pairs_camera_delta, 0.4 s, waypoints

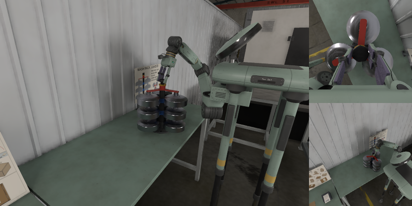R 53 -148 1094, -30 95 12, -57 -28 77, 42. Base. Camera 568, 2 -94 -33

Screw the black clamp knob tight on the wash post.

position x=+0 y=+1 z=-1 rotation rx=-1.2 ry=+44.2 rz=+15.3 grip=-8 | base forward=+0 left=+0 turn_left=+0.0
